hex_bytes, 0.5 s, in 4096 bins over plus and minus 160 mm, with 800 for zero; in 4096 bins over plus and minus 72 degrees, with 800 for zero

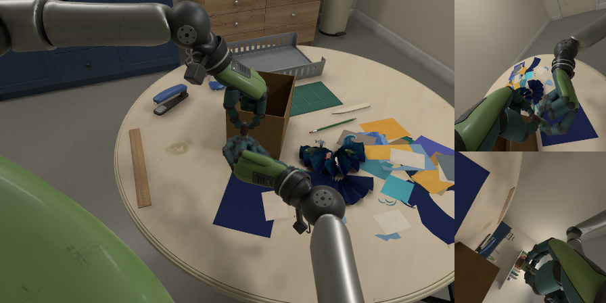R 32 483 514, -12 0 99, -99 2 -11, 12, tips 12 37 122, 24 65 125, 6 64 125, -10 43 56, -22 41 51. L 28 430 515, -5 100 3, -100 -5 2, 3, tips 16 -35 124, 16 -62 125, 7 -45 63, -10 -42 56, -22 -42 51. Camera 677, -1 70 71, 100 1 0

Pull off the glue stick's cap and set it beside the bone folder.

800800800800800800FFF82F8337D38007DD7F67FC7E07EB8008008008008008007FF7FD7F3800800800FFF80C7DF7DD81082C7D78008008007F47EA7F6800800800
